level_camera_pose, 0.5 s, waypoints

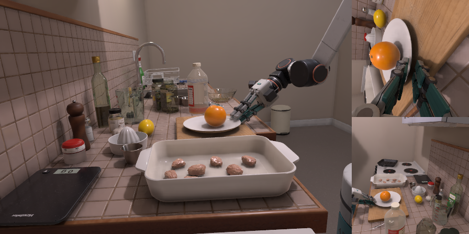R 214 245 888, -78 57 -25, 54 82 17, 16. Camera 291, -2 25 97, 100 7 0
R554561472422557475554582517016

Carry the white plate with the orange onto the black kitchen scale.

R549562471422557475555582518017
